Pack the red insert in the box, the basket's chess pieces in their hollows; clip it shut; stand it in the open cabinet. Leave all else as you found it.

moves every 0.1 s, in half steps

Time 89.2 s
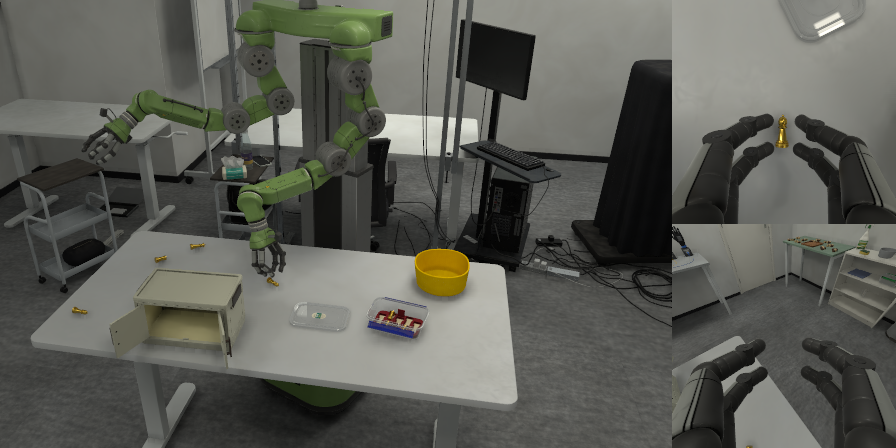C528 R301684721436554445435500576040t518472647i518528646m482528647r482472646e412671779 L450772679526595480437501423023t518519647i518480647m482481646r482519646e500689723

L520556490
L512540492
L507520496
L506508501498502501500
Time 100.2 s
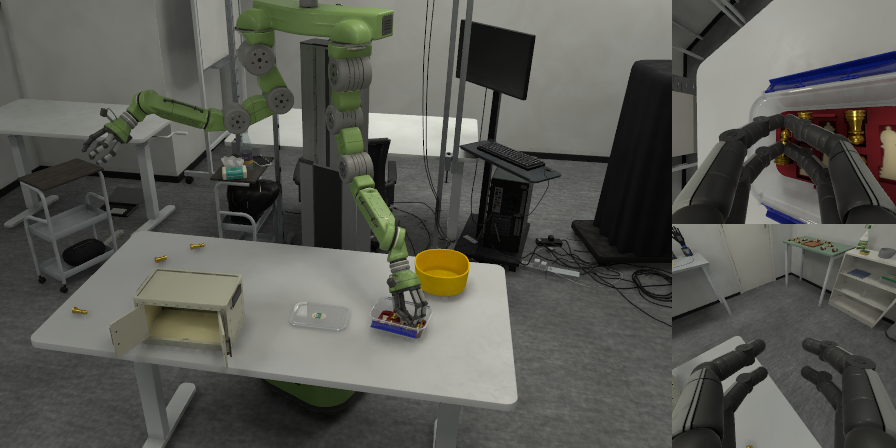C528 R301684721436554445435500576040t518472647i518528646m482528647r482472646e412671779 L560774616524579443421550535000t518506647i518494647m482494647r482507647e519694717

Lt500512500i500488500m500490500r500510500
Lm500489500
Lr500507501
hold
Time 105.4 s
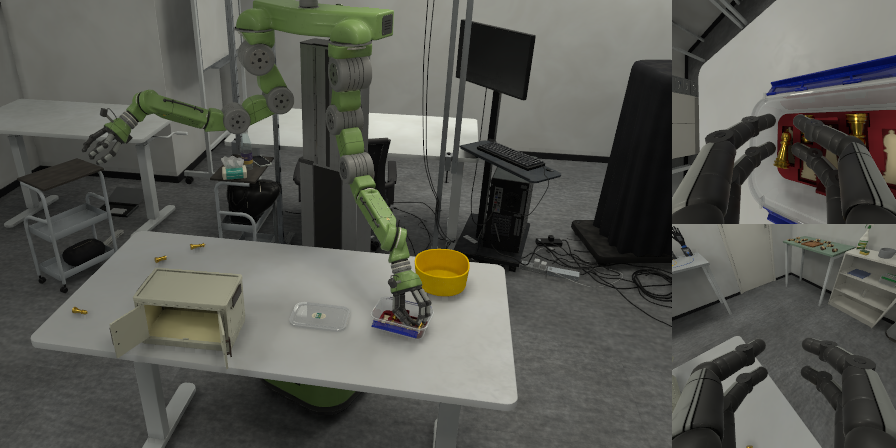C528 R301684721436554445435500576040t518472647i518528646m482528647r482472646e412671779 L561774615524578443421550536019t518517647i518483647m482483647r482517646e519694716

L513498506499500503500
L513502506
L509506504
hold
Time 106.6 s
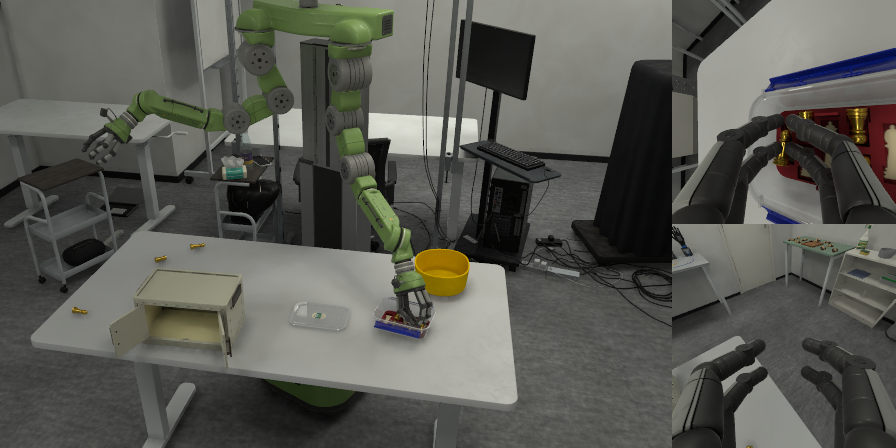C528 R301684721436554445435500576040t518472647i518528646m482528647r482472646e412671779 L563775615523579443421550536000t518508647i518493647m482492647r482509647e520694715

Lt500497500i500502499m500502499r500497499
Lt500497499i500506497m500506497r500494498
Lt500496497i500509495m500509495r500492496
Lt500498498i500505497m500505497r500496498
Lm500505498
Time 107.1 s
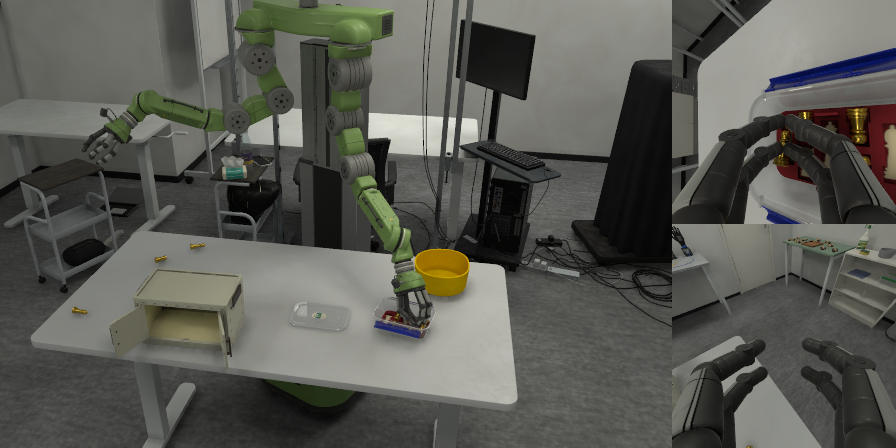C528 R301684721436554445435500576040t518472647i518528646m482528647r482472646e412671779 L563775615523579443421550536000t518507646i518495646m482493647r482507646e520694715

hold
hold
L501496502
hold
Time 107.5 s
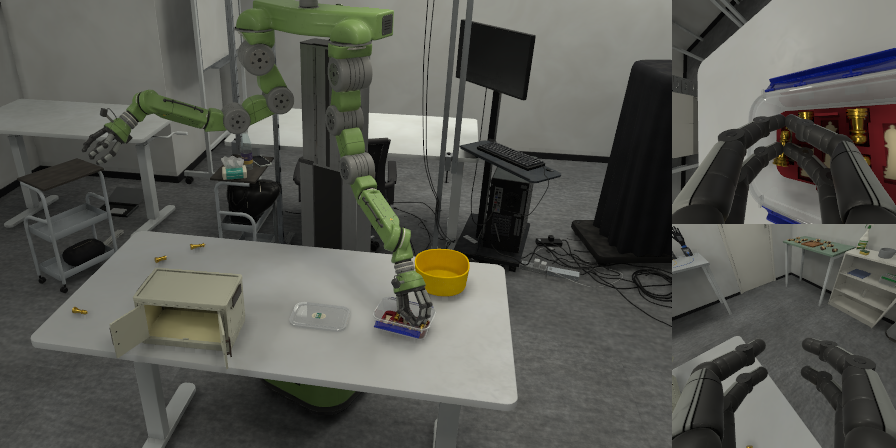C528 R301684721436554445435500576040t518472647i518528646m482528647r482472646e412671779 L563775615523579443421550536000t518507646i518495646m482493647r482507646e520694716

L500494500
L497492499
L496494498
L495498496
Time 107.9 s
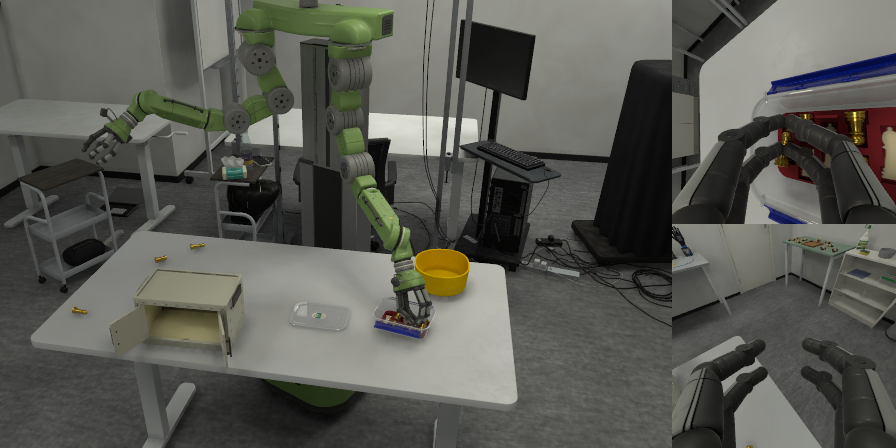C528 R301684721436554445435500576040t518472647i518528646m482528647r482472646e412671779 L563774615523578443421550536000t518507646i518495646m482494646r482507646e520694716

L495500496
L497500499
Lt500501500i500500499m500501499r500500499
L501500502t500506500i500494500m500494500r500506500
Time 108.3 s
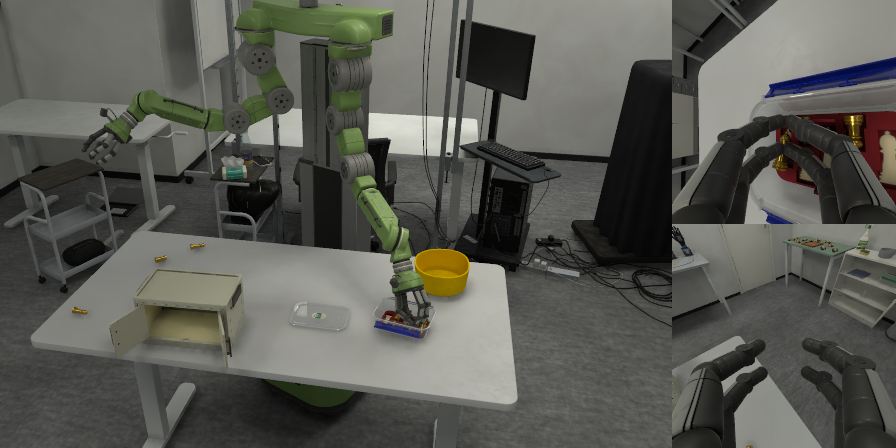C528 R301684721436554445435500576040t518472647i518528646m482528647r482472646e412671779 L562774614523579443421550536000t518508646i518494646m482493646r482507646e520694715

Lt500509501i500489501m500490501r500510501
Lm500490501r500509501
Li500493501
Lt500502500m500497500
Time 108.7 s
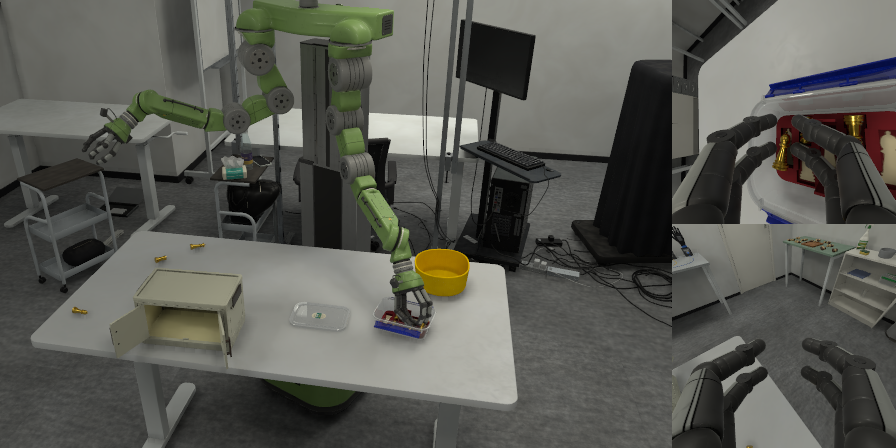C528 R301684721436554445435500576040t518472647i518528646m482528647r482472646e412671779 L562774614523579443421550536016t518516647i518484647m482484647r482516647e520694715

hold
hold
Lt500502500
hold
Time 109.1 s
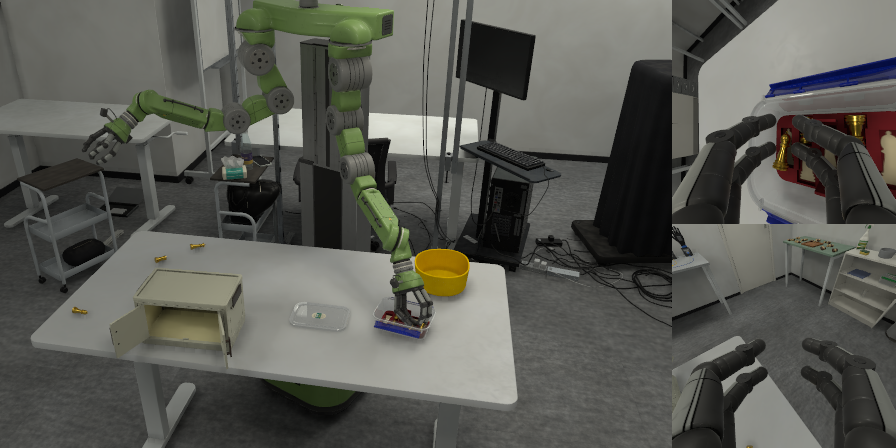C528 R301684721436554445435500576040t518472647i518528646m482528647r482472646e412671779 L562774614523578443421550536018t518517646i518483647m482483647r482517647e520694715

hold
hold
hold
hold
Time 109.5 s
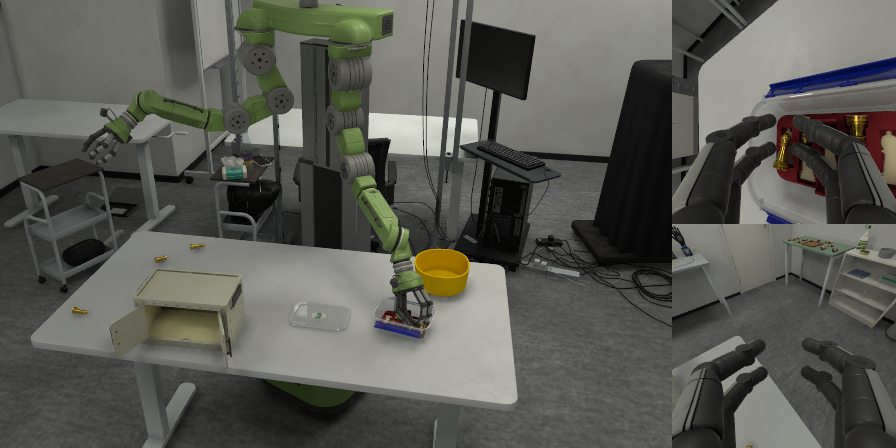C528 R301684721436554445435500576040t518472647i518528646m482528647r482472646e412671779 L562774614523579443421550536018t518517646i518483647m482483647r482517647e520694715

hold
hold
hold
hold
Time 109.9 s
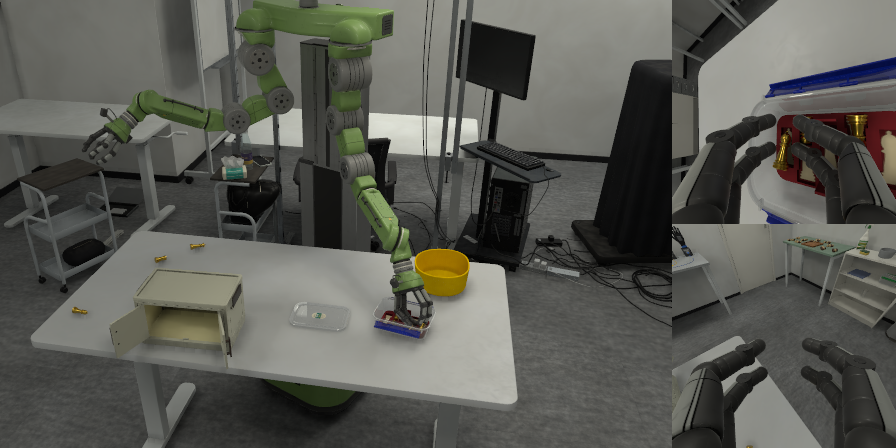C528 R301684721436554445435500576040t518472647i518528646m482528647r482472646e412671779 L562774614523579443421550536018t518517646i518483647m482483647r482517647e520694715

L500486500
L501474502
L501460502t500500501
L502454503t500502500i500497500m500497500r500503500
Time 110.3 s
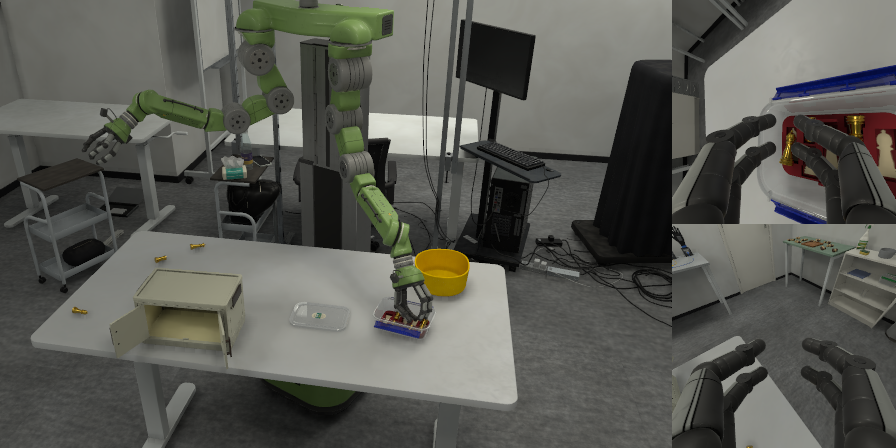C528 R301684721436554445435500576040t518472647i518528646m482528647r482472646e412671779 L562770614523579443421550536019t518518647i518483647m482483647r482517647e519693717

L510458501t500503500i500496500m500496500r500504500
L520470502t500501500i500498500m500498500r500502500
L527484504t500506500i500494500m500494500r500506500
L528490503t500502500i500498500m500498500r500502500
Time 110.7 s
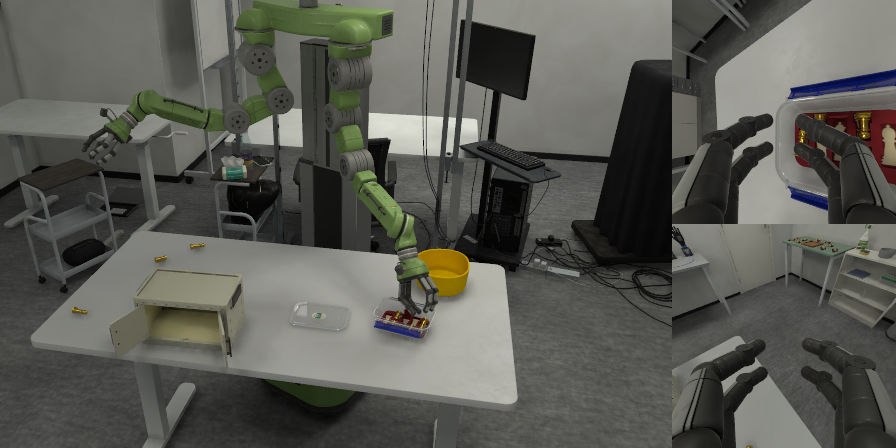C528 R301684721436554445435500576040t518472647i518528646m482528647r482472646e412671779 L566763615523579443421550536028t518522647i518479647m482479647r482521647e519692718

L528494503t500507500i500492500m500493500r500507500
L528494503t500501500i500498500m500498500r500502500
L527496504503498501500t500506500i500493500m500493500r500507500
L524498504506494501500t500501500i500498500m500498500r500502500
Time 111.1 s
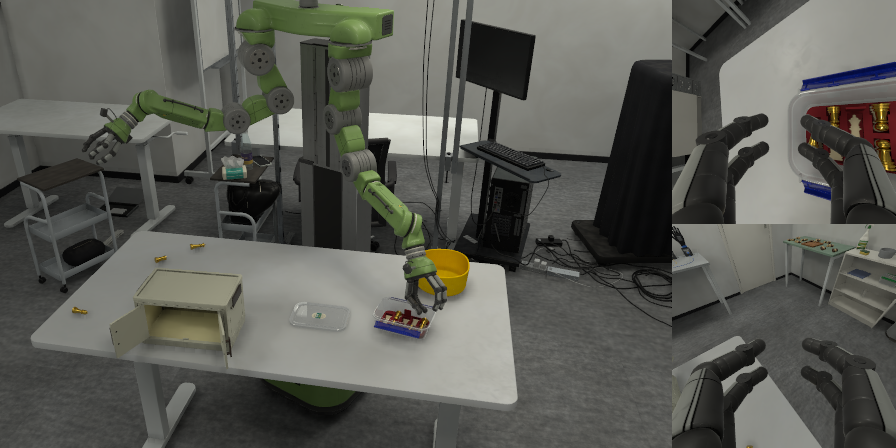C528 R301684721436554445435500576040t518472647i518528646m482528647r482472646e412671779 L571762615523579444420549536038t518527647i518473647m482473647r482527647e521692716

L521498503509492504500t500507500i500493500m500493500r500507500
L521500503512490504500t500501500i500499500m500498500r500502500
L520500502513490506500t500507500i500494500m500493500r500507500
L518502503515490505500t500501500i500498500m500498500r500502500
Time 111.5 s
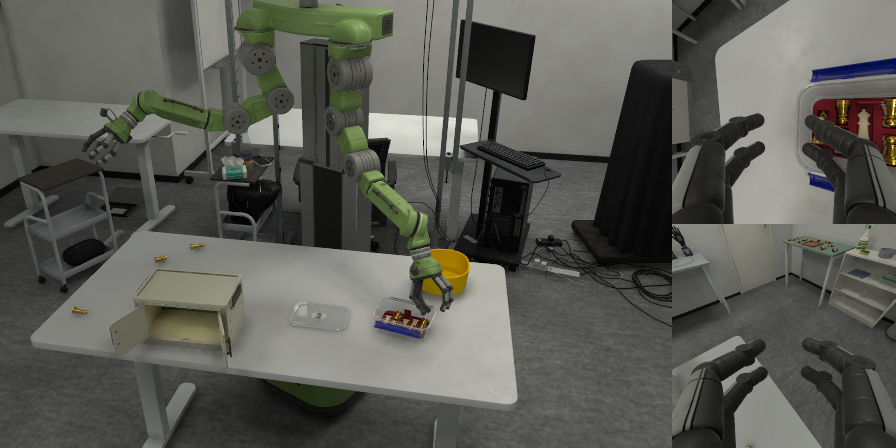C528 R301684721436554445435500576040t518472647i518528646m482528647r482472646e412671779 L575763616524584451417544534045t518530647i518470647m482470647r482530647e523690712

L520500502514488503500t500507500i500493500m500493500r500507500
L518502503514488503500t500501500i500498500m500498500r500502500
L518502503513490506500t500507500i500493500m500493500r500507500
L518500503513490506500t500502500i500498500m500498500r500502500
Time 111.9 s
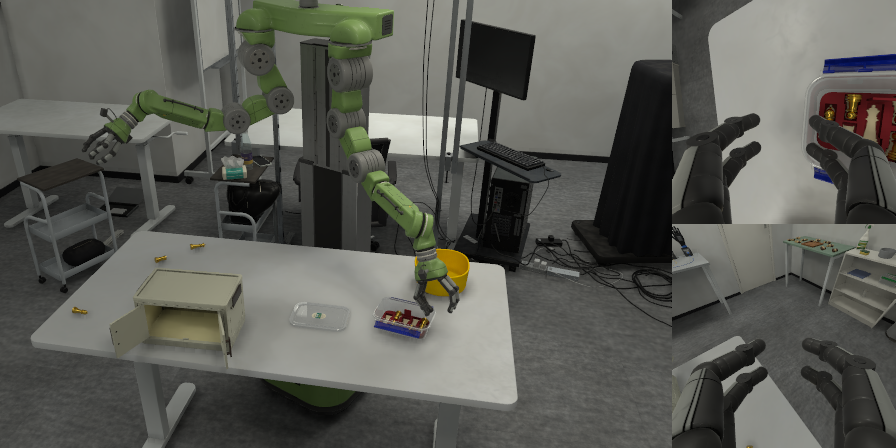C528 R301684721436554445435500576040t518472647i518528646m482528647r482472646e412671779 L579764616525589462413538531057t518537647i518464647m482464647r482536647e527688706

L515500502512490504500t500507500i500493500m500493500r500507500
L511500502509492504500t500510500i500489500m500490500r500510500
L506498501506496501500t500515500i500484500m500485500r500516500
L504498502t500515499i500484499m500484499r500517499
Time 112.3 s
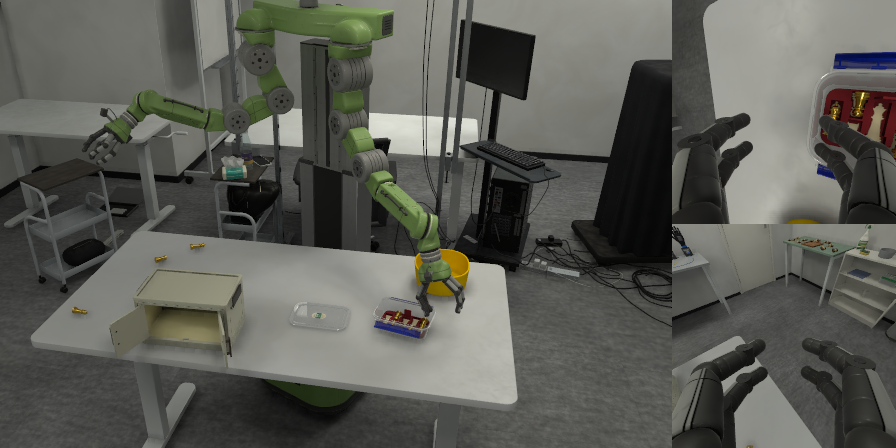C528 R301684721436554445435500576040t518472647i518528646m482528647r482472646e412671779 L581764616525592469411534529082t518549647i518451647m482452647r482549647e529686701

Lr500512499
Lr500506499
Lt500502500
Li500499500m500499500
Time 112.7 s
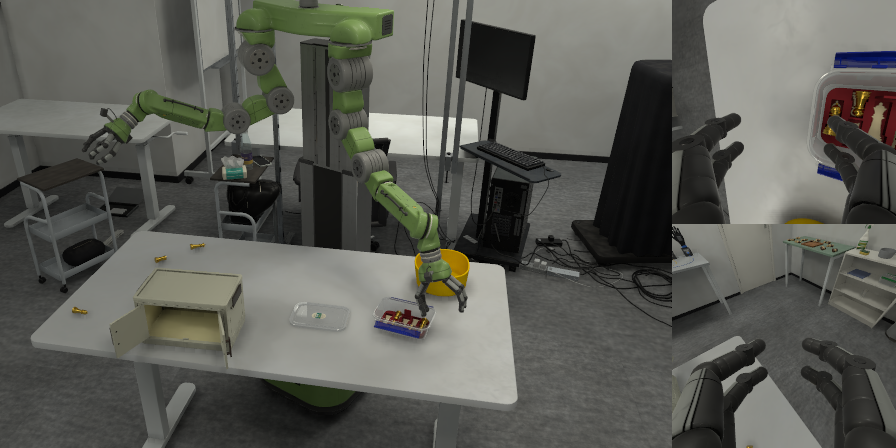C528 R301684721436554445435500576040t518472647i518528646m482528647r482472646e412671779 L581764617525592468411534529097t518557646i518444646m482444646r482557646e529686701

hold
L500500500
L500506500
L500516500
L501524502
